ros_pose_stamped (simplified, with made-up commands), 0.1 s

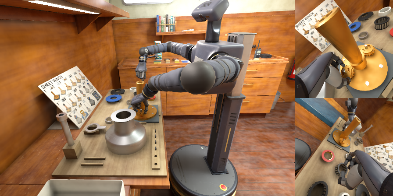R 432 -236 134, 0 0 -100, 27 96 0, 11, tips 18 28 107, 18 65 108, 6 43 74, -10 40 66, -21 39 60. L 467 111 69, -4 -9 -99, -91 42 -1, 25, tips 15 -19 124, 15 -71 125, 6 -45 63, -10 -42 56, -22 -42 51. Base. Camera 454 867 510, -4 -90 -43, -100 6 -4
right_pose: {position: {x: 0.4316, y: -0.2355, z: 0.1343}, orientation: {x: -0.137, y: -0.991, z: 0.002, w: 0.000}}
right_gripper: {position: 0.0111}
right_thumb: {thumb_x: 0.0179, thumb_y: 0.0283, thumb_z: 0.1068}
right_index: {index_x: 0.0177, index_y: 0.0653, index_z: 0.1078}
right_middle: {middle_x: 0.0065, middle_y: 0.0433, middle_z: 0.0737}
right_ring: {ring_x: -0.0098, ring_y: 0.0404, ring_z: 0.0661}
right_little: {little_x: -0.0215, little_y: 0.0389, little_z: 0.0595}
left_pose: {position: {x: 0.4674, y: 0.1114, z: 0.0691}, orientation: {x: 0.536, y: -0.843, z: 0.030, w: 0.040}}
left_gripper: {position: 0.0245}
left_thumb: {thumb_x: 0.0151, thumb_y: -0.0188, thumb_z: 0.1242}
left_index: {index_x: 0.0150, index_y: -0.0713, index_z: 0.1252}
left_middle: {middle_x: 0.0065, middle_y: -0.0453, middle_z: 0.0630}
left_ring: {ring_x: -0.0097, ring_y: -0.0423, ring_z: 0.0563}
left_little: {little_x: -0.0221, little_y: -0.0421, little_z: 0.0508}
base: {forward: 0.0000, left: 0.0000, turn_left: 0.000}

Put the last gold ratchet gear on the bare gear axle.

right_pose: {position: {x: 0.4316, y: -0.2355, z: 0.1344}, orientation: {x: -0.137, y: -0.991, z: 0.002, w: 0.000}}
right_thumb: {thumb_x: 0.0178, thumb_y: 0.0279, thumb_z: 0.1075}
right_index: {index_x: 0.0177, index_y: 0.0652, index_z: 0.1077}
right_middle: {middle_x: 0.0065, middle_y: 0.0434, middle_z: 0.0739}
right_little: {little_x: -0.0211, little_y: 0.0394, little_z: 0.0592}
left_pose: {position: {x: 0.4672, y: 0.1113, z: 0.0699}, orientation: {x: 0.536, y: -0.843, z: 0.030, w: 0.040}}
left_gripper: {position: 0.0105}
left_thumb: {thumb_x: 0.0151, thumb_y: -0.0198, thumb_z: 0.1242}
left_index: {index_x: 0.0150, index_y: -0.0703, index_z: 0.1252}
left_middle: {middle_x: 0.0065, middle_y: -0.0445, middle_z: 0.0636}
left_ring: {ring_x: -0.0098, ring_y: -0.0424, ring_z: 0.0562}
left_little: {little_x: -0.0217, little_y: -0.0417, little_z: 0.0510}
